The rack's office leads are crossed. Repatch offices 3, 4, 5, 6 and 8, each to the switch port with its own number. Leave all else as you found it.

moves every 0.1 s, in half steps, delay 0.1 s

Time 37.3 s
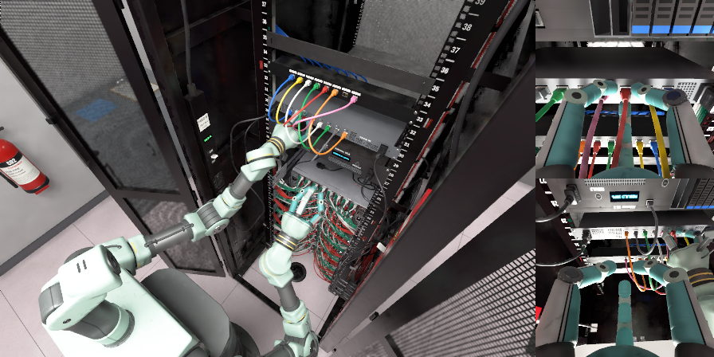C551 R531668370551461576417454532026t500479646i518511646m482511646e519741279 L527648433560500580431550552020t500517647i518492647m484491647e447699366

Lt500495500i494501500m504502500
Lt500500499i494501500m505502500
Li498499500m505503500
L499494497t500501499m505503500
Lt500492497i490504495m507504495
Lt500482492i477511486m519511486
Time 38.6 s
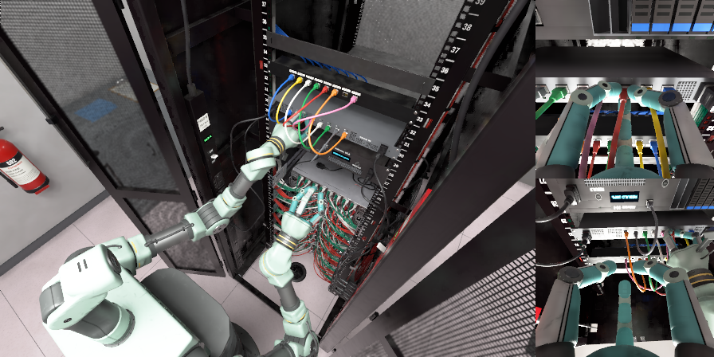C551 R531668370551461576417454532026t500479646i518511646m482511646e519741279 L527648433560500580431550552008t500512645i514495647m492495646e448699366

L483488472
L479490466501500498500e495508502
L473494461507500494500e480524511
L468498457515500489500e469544513
L475504471t500477486i468517475m528516476e474538511
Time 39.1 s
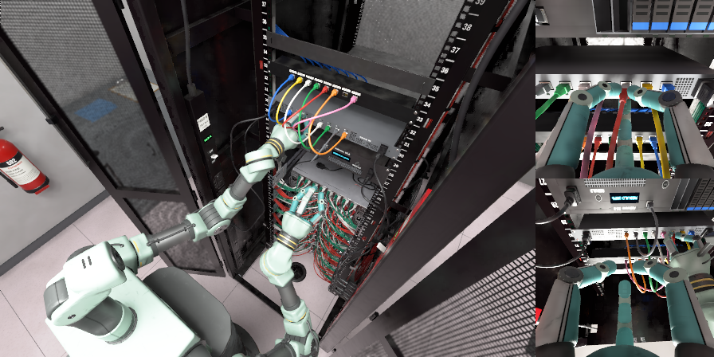C551 R532668370551461576417454532026t500479646i518511646m482511646e519741279 L525647430560499580431550552008t500512645i513494647m492495646e447701366

Lt500483491i473514482m522512484
Lt500482489i472515480m523513481
Lt500479487i469517476m526514478
L496498500t500476485i467518473m529515475
Lt500475484i466519471m531516473
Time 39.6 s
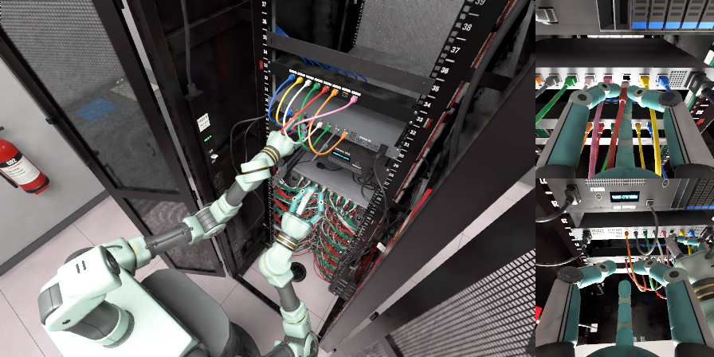C551 R531668370551461576417454532026t500479646i518511646m482511646e519741279 L523648426559492580433550555008t500511645i513493647m491497645e444706367

L489494491501500498500t500477485i467519473m529515475
L473494470503500497500t500478487i468518475m528515477
L453496445506502496500t500480487i470518476m527514478
L434496422509502493500t500480488i470517477m526514479
L420490414510502491500t500485492i476514484m520510486
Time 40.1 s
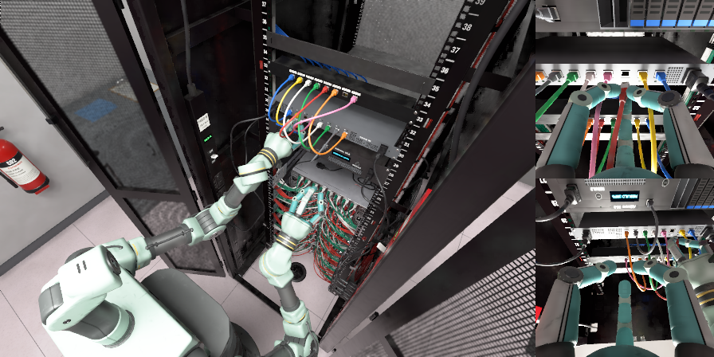C551 R531668370551461576417454532026t500479646i518511646m482511646e519741279 L520647423559490580433550556007t500511645i513493647m491496645e443709366

L404480423510500491500
L388470442513496490500t500483490i474515481m522511483
L376456472513492490500t500481489i472516479m525513481
L375446499513490490500t500483491i475514483m522511484
L390432527515492491500t500487493i479512487m517509488e461486553
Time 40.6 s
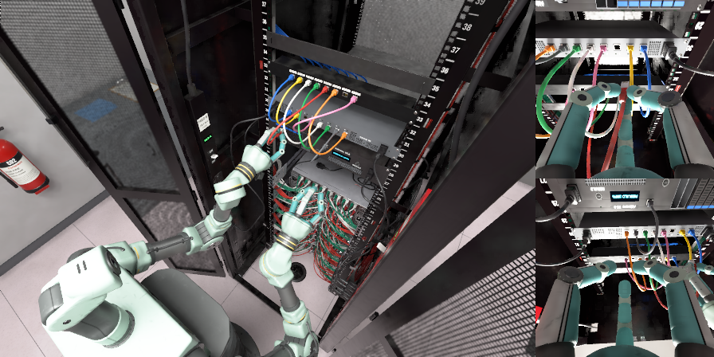C551 R531668370551461576417454532026t500479646i518511646m482511646e519741279 L502644410558481579436549559008t500511645i513493647m491496646e440719362

R496496505 L410422546515494489500e455470568
R500492528503504497500 L430410560518496488500
R503488557507508494500 L445404568518496488500t500486492i476513484m520511486
R509484590509512493500 L460400568516498487500t500484491i474515482m522512484
R511480612511514489500 L476400566515498489500t500482489i471516478m524514481
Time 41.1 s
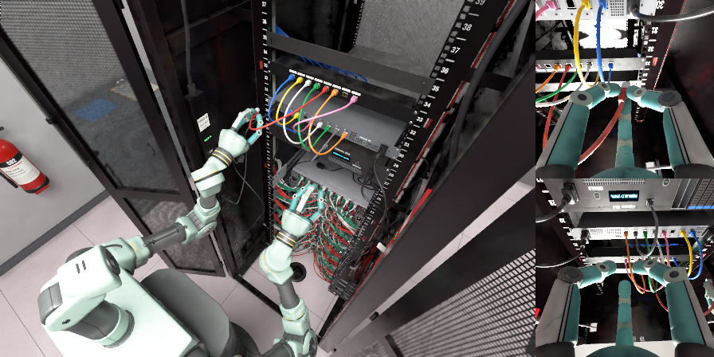C551 R532668373552459575417454533026t500479646i518511646m482511646e517740281 L485629418553469579437547561008t500511645i514493647m491495646e433713373

R511478627513516490500e458460604 L495402561515500489500
R511476634513516488500 L511406558515500491500m523514482
R512476632513516488500 L521414554512500492500t500483490i471515479
R511476627512516487500 L524424548509500493500
R508480613511514489500 L517446533507502494500
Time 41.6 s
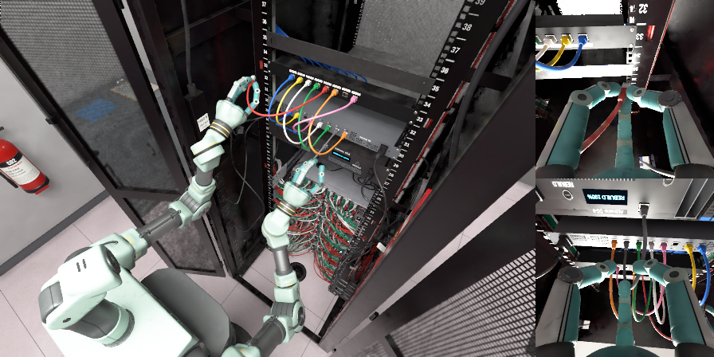C551 R535664397557450565418457538026t500479646i518511646m482511646e509733301 L484610431550458576439545565008t500511645i514493647m492495645e429699383

R507482595508512490500
R503488562 L503486503
R503490531503504497500 Li470514478m522514482
hold
R501496498
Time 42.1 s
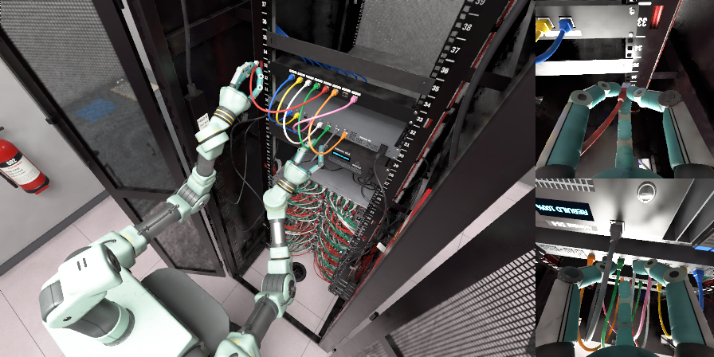C551 R537661415558443558419459542026t500479646i518511646m482511646e503721315 L486604436549454574441545567008t500511645i514493647m492495645e429694385

R500496496500500500500
hold
hold
Lm521515483
R500498494
L500498494
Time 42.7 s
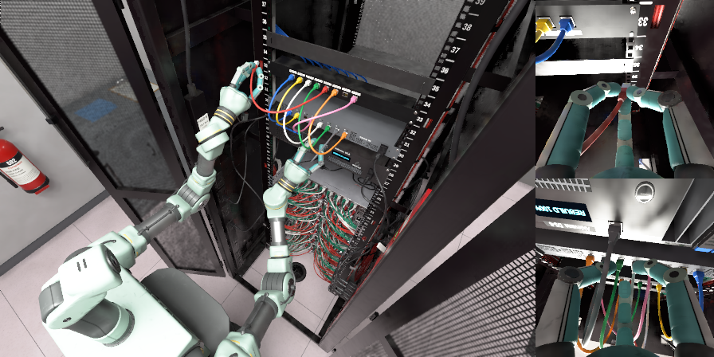C551 R537661415558443558419459542026t500479646i518511646m482511646e503720315 L487604436549454574441545567007t500511645i514493647m492496645e429694385

hold
hold
hold
hold
R497474497497500501500
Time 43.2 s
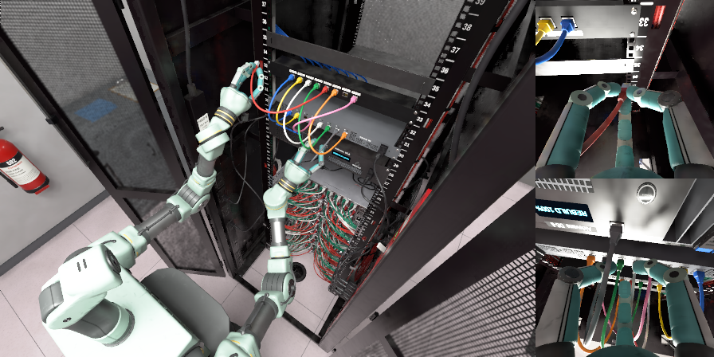C551 R537661415558443558419459542026t500479646i518511646m482511646e503721315 L487604436549454574441545567007t500511645i514493647m492496645e429694385

R499452497496500505500 Li469514477
R498432499492500510500
R497430501488500513500e496460526
R492442510479494520500e493458529
R490458520472490526500e493454529
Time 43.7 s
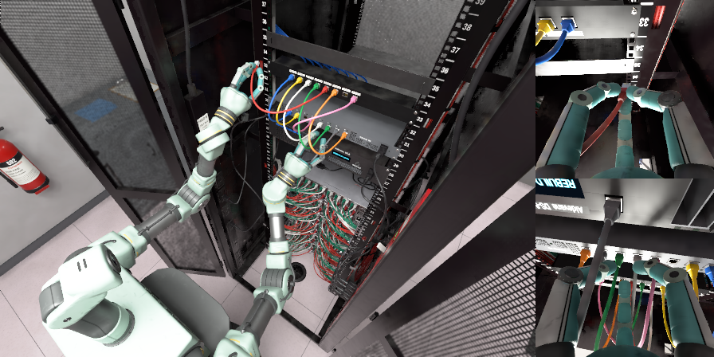C551 R537653416561448560421457544026t500479646i518511646m482510646e502717318 L487604436549454574441545567007t500511645i513493647m492496645e429694385

R494474526470486527500
R501488529470484527500
R509494525471482525500
R513496522468480526500m500501501
R512494518465482527500
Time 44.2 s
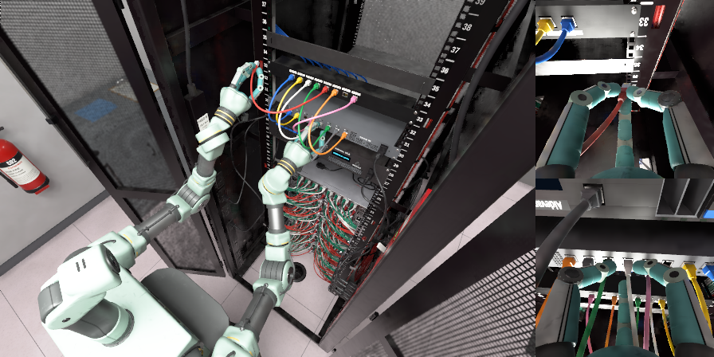C551 R537649421562472574425452545026t500479646i518511646m482510646e502710322 L487604435549454574441545567007t500511645i513493647m492496645e429694385

R510490513465488529500
R505486509469494524500
R500484504475498518500
L497496497t501483490i469513477m520515484
Rm500499499
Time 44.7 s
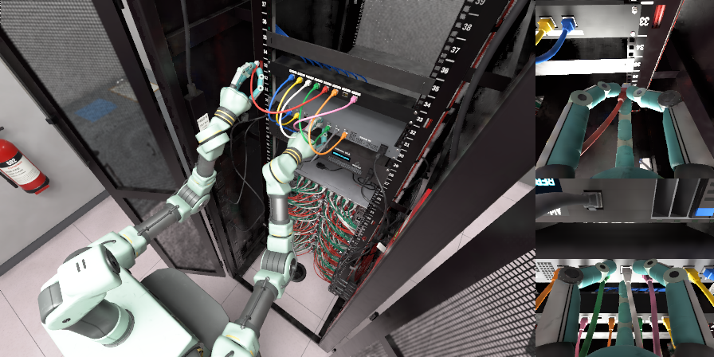C551 R539649424559497581429450550026t500479646i518511646m482511647e503700326 L487604435549454574441545567007t500511645i513493647m492496645e429694385

hold
hold
hold
R496492499
R494490500
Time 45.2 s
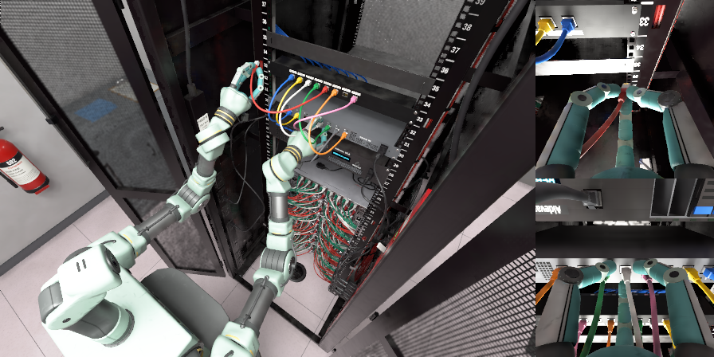C551 R539649424559499581430450551026t500479646i518510646m482510646e502698326 L487604435549454574441545567007t500511645i512492647m491497645e429694385

Rt500501500
Rt500501500 Lt501483490i470515477m522513484
R494492498t500501501
Rt500505500i496498500m504498500
hold
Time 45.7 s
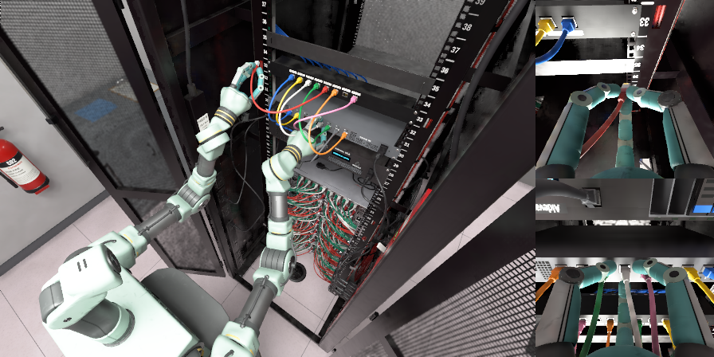C551 R539648424559500581430450551026t500479647i518510646m482510646e502698327 L487604435549454574441545567007t500511645i512492647m491496645e429694385

Rt500506499i496498500
Rt500505500i495499500m504498500
Rt500505500i495499500m504498500
Rt500499500i495499500m504498500
Ri499501499m504498500
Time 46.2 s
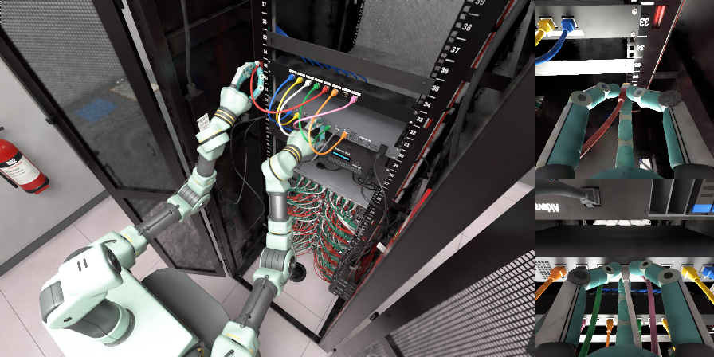C551 R539648424559499581430450551013t500486647i514507647m488507646e502698327 L487604435549454574441545567007t500511645i512492647m491496645e429694385

Rt500506497i493497496m505497497
Rt500518492i479490487m518490488
Rt500527485i469484477m528484477
R493492495t500528482i466482472m531482473
R489490491
R484488487t500526483 Lt501483490i470516477m522512484
R481488484i465482472
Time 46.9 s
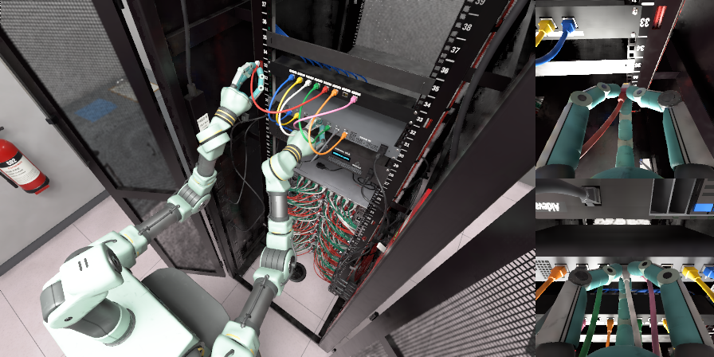C551 R539648424559499581430450551009t500488646i513506646m491506645e502698327 L487604436549455574441545567007t500511645i513492647m491496645e429694385

R477486478
R472486474
R469490466503500497500
R465496458512500492500
R468498457515500491500
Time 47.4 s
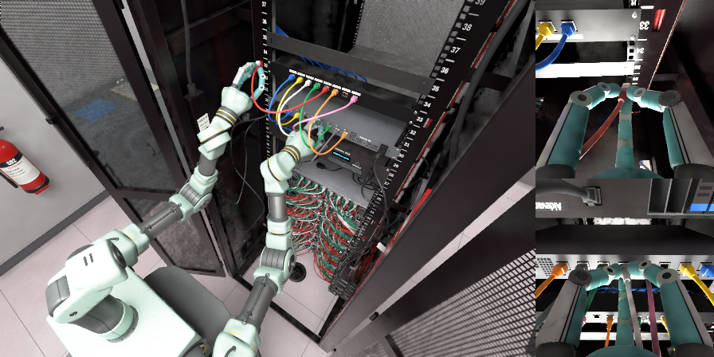C551 R537648422559499580430451551008t500488646i513506647m491505645e501699327 L488604436549455574440545567007t500511645i513492647m491496645e429694385

R481502471512500492500t500524485i469482475m528485477
Rt500519489i475486482m523488484
hold
Rt500522487i473484479m526487480
Rt500524484i470482475m529485476
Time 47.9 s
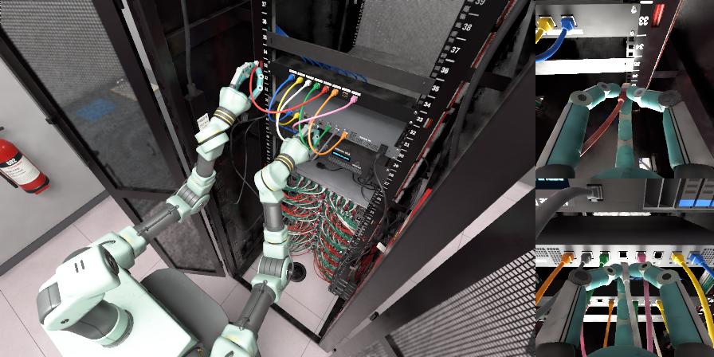C551 R533648418559491580427451548009t500488646i511507646m489504646e501706324 L487604435549454574441545567007t500511645i513492647m491496645e429694385

Rt500526483i468480472m532484473
hold
hold
R498496495
R498496495
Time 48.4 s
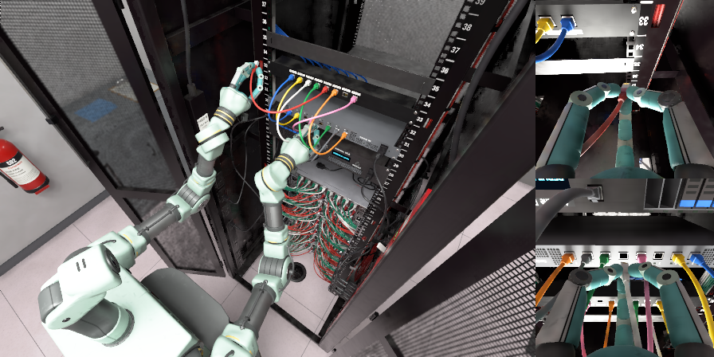C551 R534648418559491580427451548008t500489646i511508646m489504646e501706324 L487604435549454574441545567007t500511645i513492647m491496645e429694385

hold
hold
hold
hold
R496518494514500493500t500525484i469481474m531485475 Li470517476m521512485
R492540493526500483500t500523485i471482476m529485477
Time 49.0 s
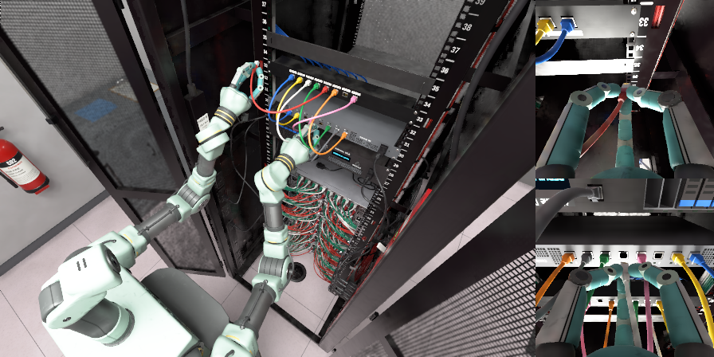C551 R533648418559491580427451548008t500489646i511508646m489504646e501706324 L487604435549454574441545567007t500511645i513492647m491496645e429694385

R489556491536500474500t500522486i472482477m528486478
R483554495536500469500t500522487i473483478m527487479
R468540511523502464500t500517491i479486485m521490486
R452522528506506457500t500515492i481487487m519492488
R440508541493510454500i481488487m519491488
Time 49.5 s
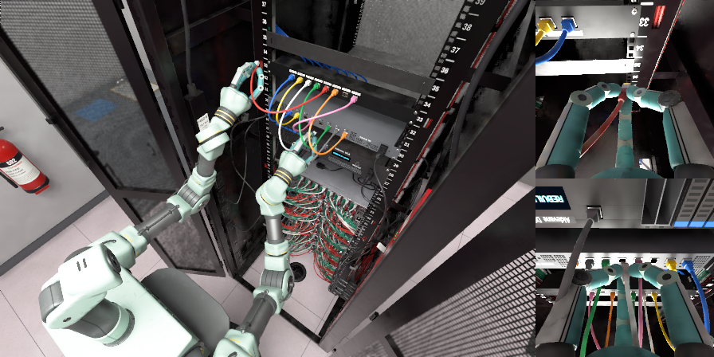C551 R532656417557467576421454539009t500489646i511508646m489504646e501718317 L487604435549454574441545567007t500511645i513493647m491496645e429694385

R440496547486510455500t500515492
R457474543487504469500e506454524
R480454535492494482500
R500452522497480492500
R513466510499468497500
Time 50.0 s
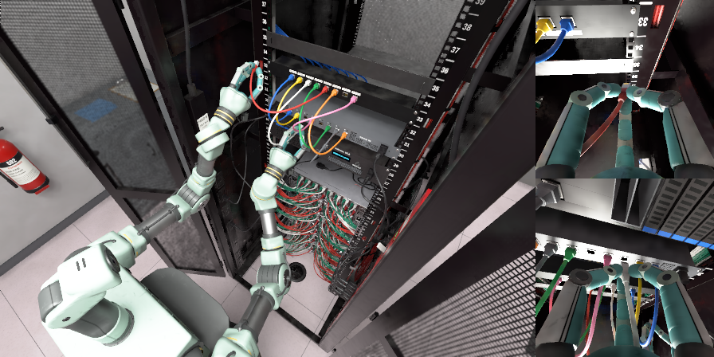C551 R522654426550458576413477544009t500488646i510508646m488504646e500714321 L487604436549454574441545567007t500511645i513493647m491496645e429694385

R518480499500460500500
R517486494500458500500t500517490i479485484m523490485
R512490492500468500500t500519489i477484482m525489483
Rt500520488i475483481m526488481
Rt500515492i482487487m520492488
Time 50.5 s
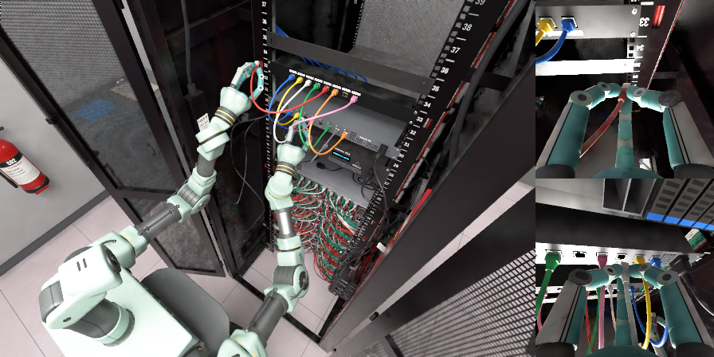C551 R524650428531458585405478524009t500489646i510508646m488504646e513708316 L487604435549454574441545567007t500511645i513493647m491496645e429694385

Rt500514493i483487488m519492489
R497496497
Rm519492488
R501496498501500498500
R504496501504502489500
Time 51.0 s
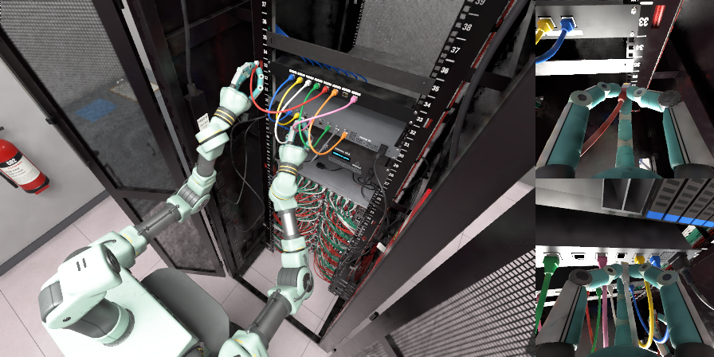C551 R524650428528458587404478520009t500489646i510508646m488504646e515708315 L487604435549454574441545567007t500511645i513493647m491496645e429694385

R507496509508504480500
R506498511506504479500
R504500510
R504500506
R503500499
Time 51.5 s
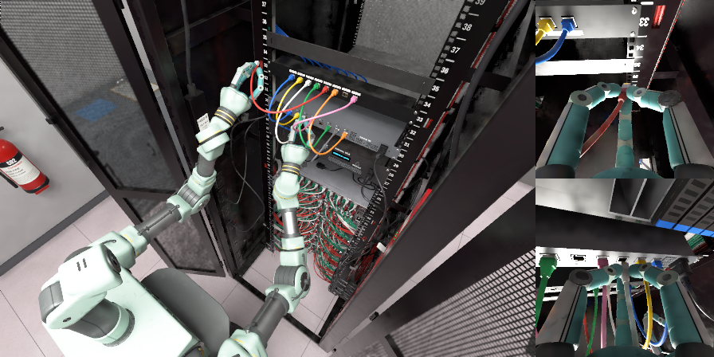C551 R526650430525453585403487521009t500489646i510508646m488504646e513708316 L487604435549454574441545567007t500511645i513493647m491496645e429694385

R504502495
R505504493t500515492i481487487m521491487
R506504491t500514492i482487488m519492488
R506504491499502502500
R503496493491508505500
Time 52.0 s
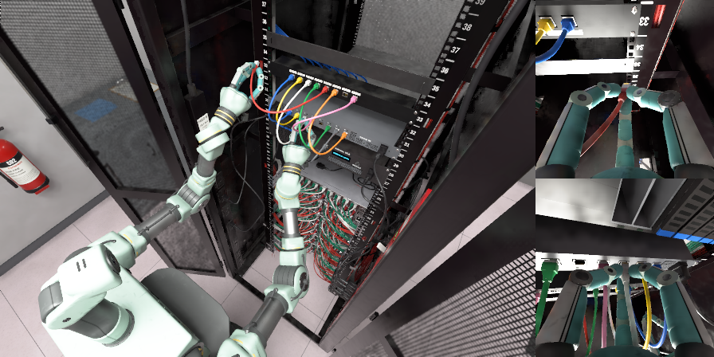C551 R527651430524453585403488521009t500489646i510509646m488504646e512709316 L487604435549454574441545567007t500511645i513493647m491496645e429694385

R501492498481514510500
R498488499476518512500
R497488501475516514500
R497488501478516513500
R495488502478514511500t500516491i480485486m522490486
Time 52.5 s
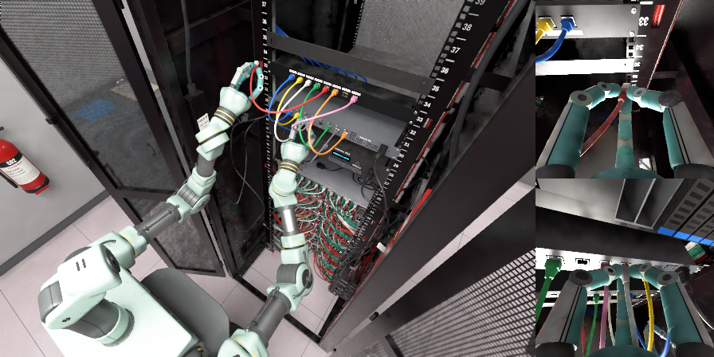C551 R527651430534463587406485530009t500489646i510509646m488504646e515704317 L487604435549454574441545567007t500511645i513493647m491496645e429694385

R497488503480514511500t500518490i478484484m524489484
R496488505480514511500t500520488i476483481m526488481
R496486505481514514500 Li469517475m520512486
R497486507482514512500
R498488506485510509500
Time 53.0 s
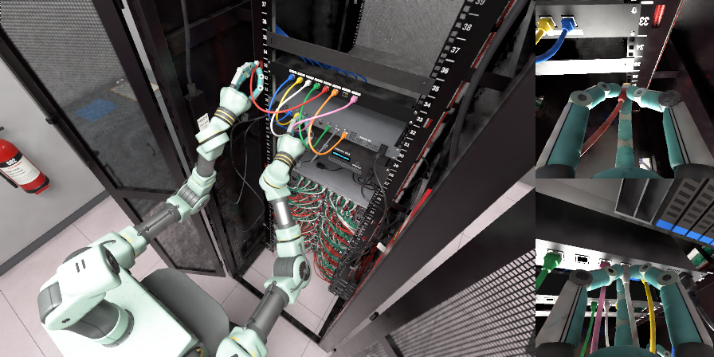C551 R527649431544478587410482541008t500490645i509509646m488504646e512699321 L487604435549454574441545567007t500511645i513493647m491496645e429694385

hold
hold
hold
hold
hold
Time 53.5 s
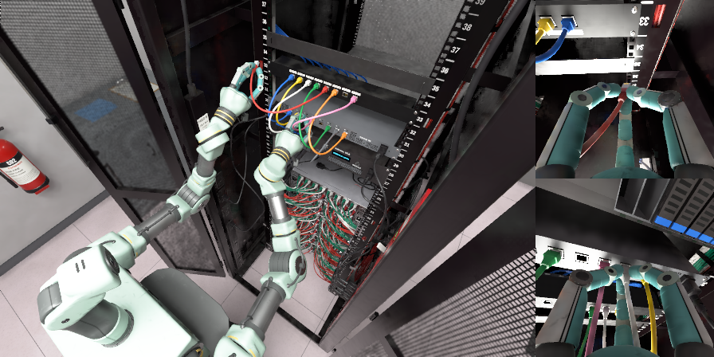C551 R526649432549486586413482546008t500490645i509510646m487504646e510696323 L487604435549454574441545567007t500511645i513493647m491496645e429694385

R504496506501500503500t500523485i471479475m532485476
R511498511502500505500t500525484i470478473m533485474
R515500517502502505500t500525483m533485473
R520504521501502507500
R524506525501502507500
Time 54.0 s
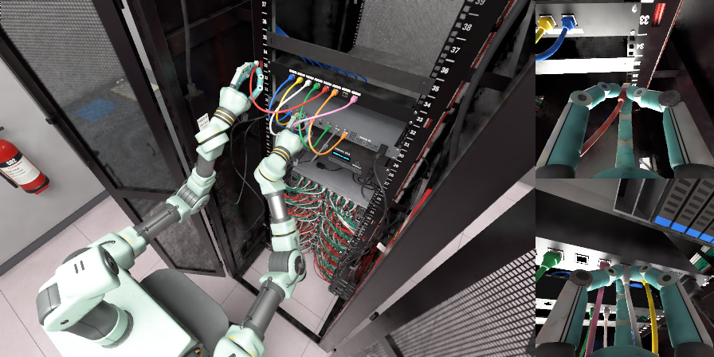C551 R527649432549486586414480546008t500490645i508510646m487503645e509696324 L486603435549454574441545567007t500511645i513493647m491496645e429694385

R529506529501502509500
R527504530494508510500
R523500529488512514500
R514496519487510512500e481458520
R504494510e488472514
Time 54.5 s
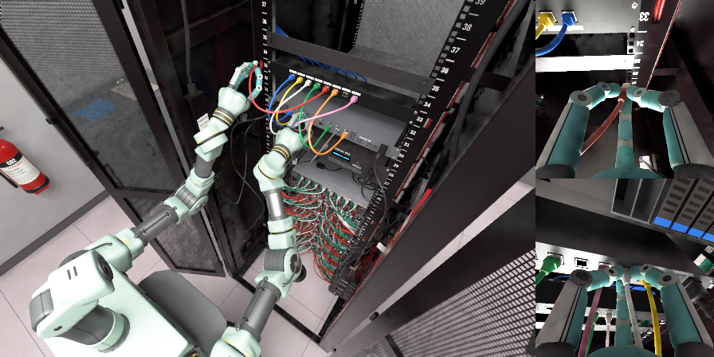C551 R528649433552490585416476549008t500491644i508511645m487504645e506693326 L486603434549454574441545567007t500511645i513493647m491496645e429694385

R497490501496504505500e497488503
R490488492
R490488492
R490488492
hold
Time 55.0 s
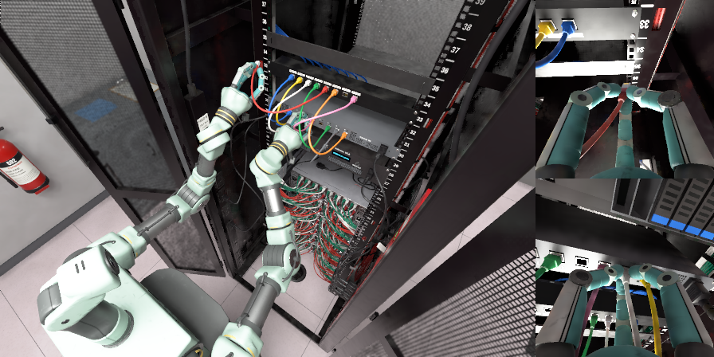C551 R527649433555495583418475552008t500490645i509510646m488503644e505692327 L488604436549455574440545567007t500511645i513493647m491496645e429694385

hold
hold
hold
R499494497508500512500
R504498501515498521500t500525484m532485475
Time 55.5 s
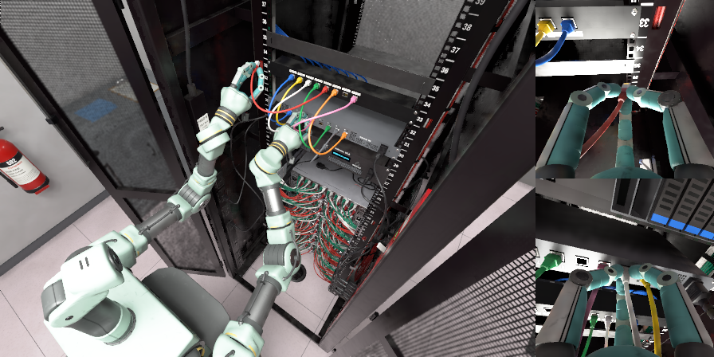C551 R527649433555495583419475552008t500490645i509509646m488503645e505692327 L487604436549455574441545567007t500511645i513493647m491496645e429694385

R504498501517498522500t500518489i477483481m525489483
Rt500504497i493492494m509498496
Rt500493501i504500500m497505501
R504500501t500492501i506501500m495506502
Rt500492501i506501501m495506502
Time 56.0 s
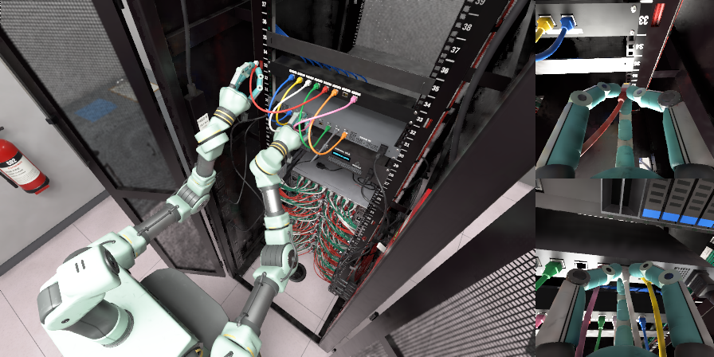C551 R527649433555494584421463549013t500486645i513509646m487505645e504693327 L486604435549454574441545567007t500511645i513493647m491496645e429694385

R503500499501502503500t500490502i506502501m494505502
R494500487512504503500t500490503i506502501m497502501
R486498475527504502500t500490503i505503501
R480498464539506500500i502501500
R474496457544504498500i499500500 Li469517474m520511487
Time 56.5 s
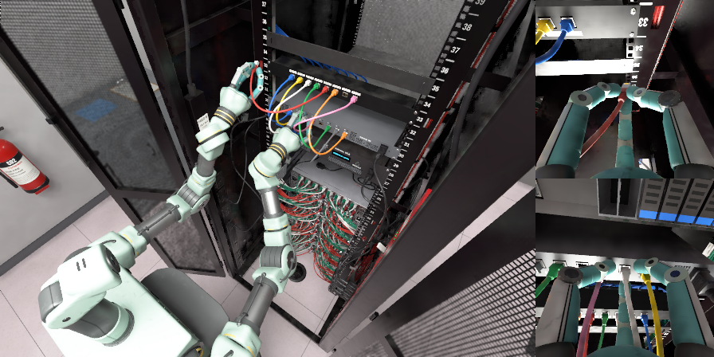C551 R526649432556488582422458547030t500476647i520511647m482511647e503695327 L487604436549455574441545567007t500511645i513493647m491496645e429694385

R476498458540502492500t500501500
R484504464533502487500t500504499
R497512471528502483500t500505499i499500500
R503520475525500482500
R502534479525500482500
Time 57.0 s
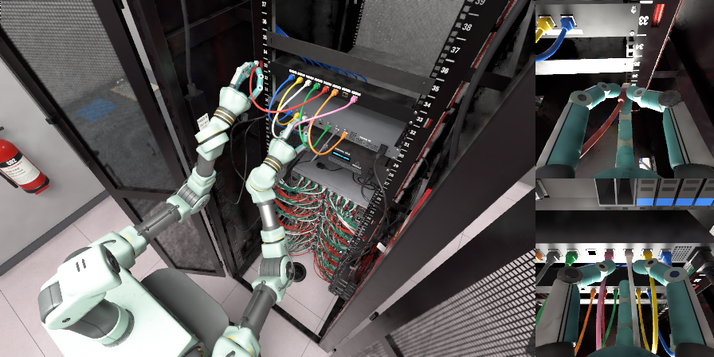C551 R523649425556466575420453538027t500478647i519511647m482511647e502707323 L486604435549454574441545567008t500511645i513493647m491496646e429694385

R496548483525500482500m500499499
R491556485525500482500m500500499
R487558488522500483500
R490544492
hold
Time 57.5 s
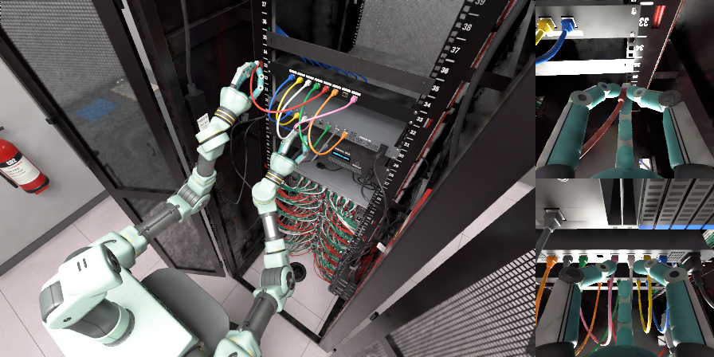C551 R523659423551448569415457531026t500479647i518511647m482511646e502716318 L487604435549454574441545567008t500511645i513493647m491496646e429694385

R496506494503500497500
hold
hold
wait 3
R501496498
R503498499
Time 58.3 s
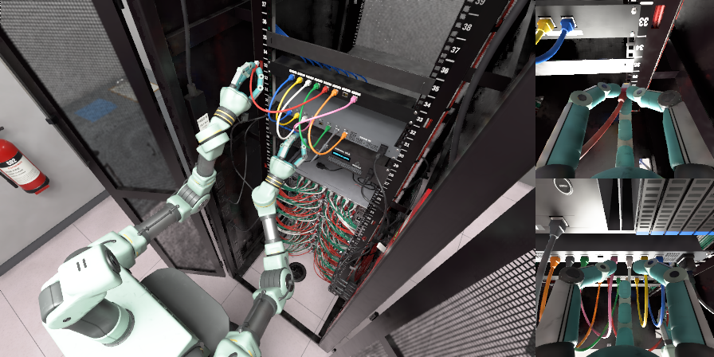C551 R522661422550446568414458530027t500479647i518511647m482511646e502718317 L487604435549454574441545567008t500511645i513493647m491496646e429694385

hold
hold
hold
R526496478503500499500
R554496461e549502470
R585496444503500497500
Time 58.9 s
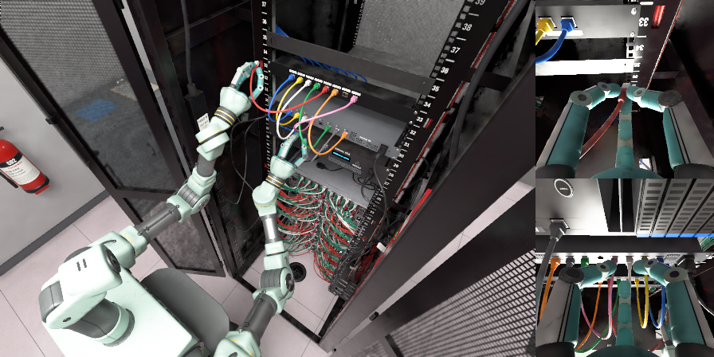C551 R523661422550445567414458530027t500479647i518511647m482511646e502718317 L487604436549454574441545567008t500511645i513493647m491496646e429694385

R598496434503500497500
R592496438503500497500
R574492450503500497500
R547476469500500500500
R523456486497500503500 L494496498500500500500
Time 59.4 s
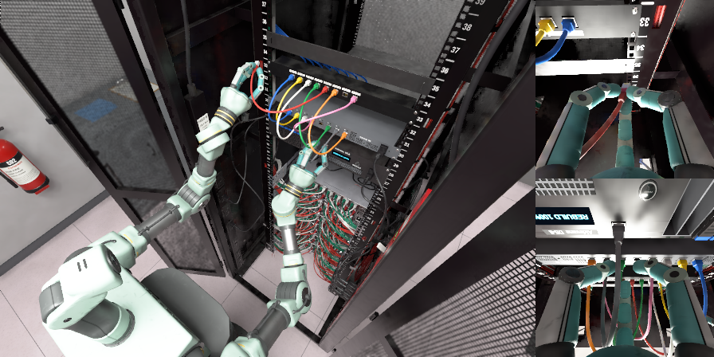C551 R540661412549443566413459529027t500479647i518511647m482511646e515720307 L487604435549454574441545567008t500511645i513493647m491496646e429694385

R507436494493500506500
R500430500487500510500
R494438510478500517500 L497496497
R487454523470500522500
R490472530467500523500m499500501
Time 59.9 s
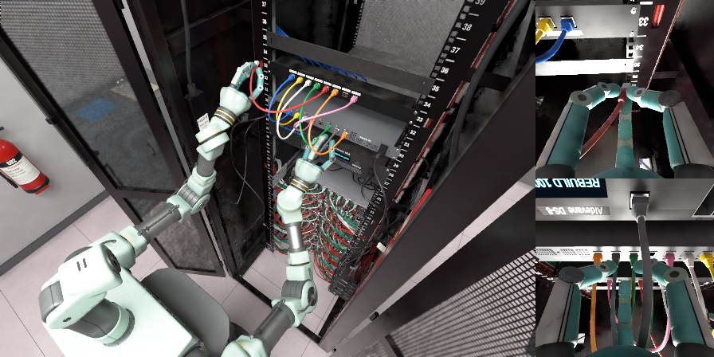C551 R543652411552450569416456531026t500479647i518511647m482510646e518715308 L487604435549454574440545567008t500511645i513493647m491496646e429694385

R496486531467498523500e502440533
R506494528467500523500
R511496526464500524500m500501501
R512496524461500527500m501501500
R509492521461500527500 Lt500484491m521511486
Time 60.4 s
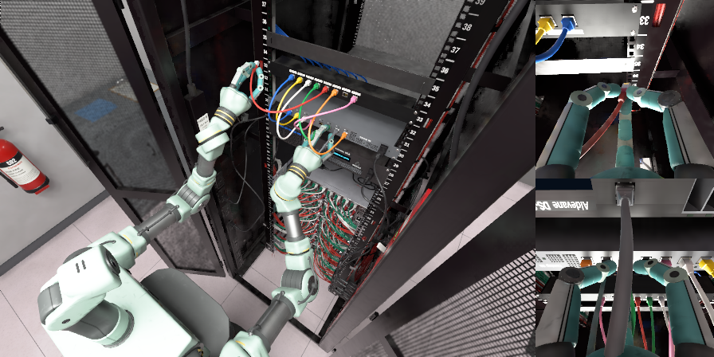C551 R544649417557474578423452541027t500479647i518511647m481510647e518705314 L487604435549454574440545567008t500511645i513493647m491496646e429694385

R504486512467500523500m501501500
R500484504475500518500
R498486499
hold
hold
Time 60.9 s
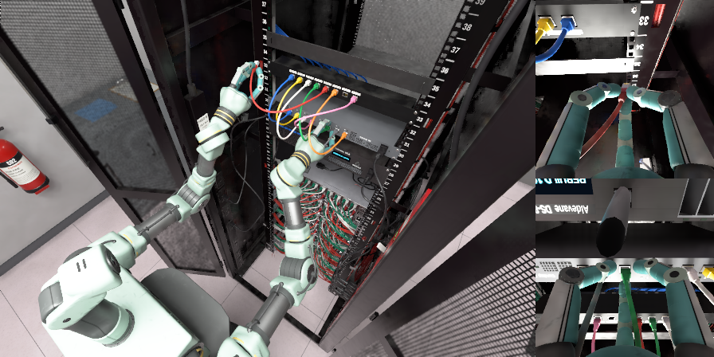C551 R545648420559497581429450550027t500479647i518511647m482511647e517695319 L487604435549454574440545567008t500511645i513493647m491496645e429694385

hold
Rm500500499
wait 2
R496494499
R494492500
Rm499499500
hold
